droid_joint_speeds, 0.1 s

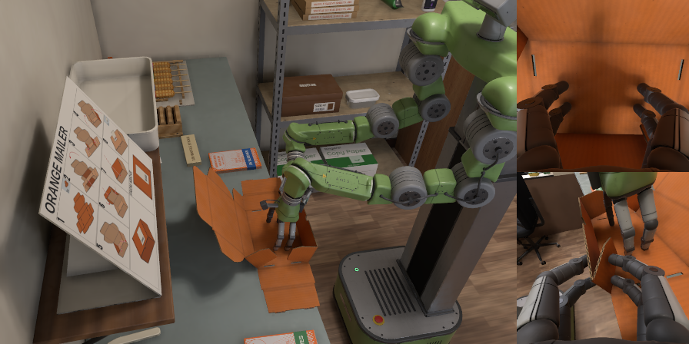R joints 7 -28 80 32 91 -100 31, 502 -34 819, 18 85 -50, 97 -23 -3, 22, tips 18 -22 145, 18 16 144, -18 20 145, -18 -16 144. L joints -16 -2 69 34 31 -108 139, 584 69 802, 21 0 -98, -1 -100 0, 100, tips 18 58 147, 18 -58 147, -18 -58 147, -18 58 147. Torso joints 642. Base. Camera 855 990 1889, -16 -74 -66, -98 19 3

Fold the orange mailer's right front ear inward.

[0.00, 0.00, 0.00, 0.00, 0.00, 0.00, 0.00, 0.95, 0.000, 0.022, -0.002, 0.000, -0.022, -0.002, 0.000, -0.024, -0.010, 0.000, 0.021, -0.004, 0.00, 0.00, 0.00, 0.00, 0.00, 0.00, 0.00, 0.21, 0.000, 0.000, 0.000, 0.000, 0.000, 0.000, 0.000, 0.000, 0.000, 0.000, 0.000, 0.000, 0.000, 0.000, 0.000, 0.00]
